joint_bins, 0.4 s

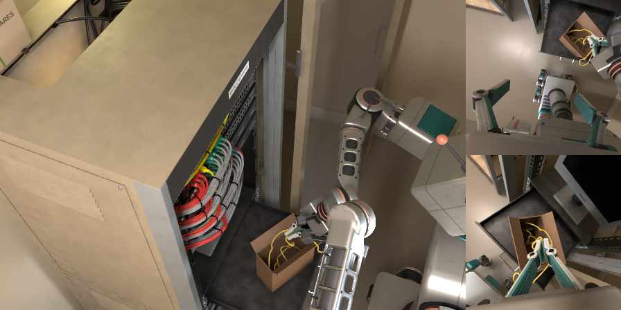R joints 113 10 -95 112 101 -100 -106, 536 42 258, 51 11 -85, 77 -50 39, 2. L joints 134 45 -75 119 -102 141 -150, 358 218 467, 0 0 -100, 0 -100 0, 144. Torso joints 209. Camera 319 782 1645, 29 -54 -79, -91 -41 -6

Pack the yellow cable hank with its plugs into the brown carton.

101 136 127 107 140 142 94 0 128 128 128 128 128 128 128 255 128
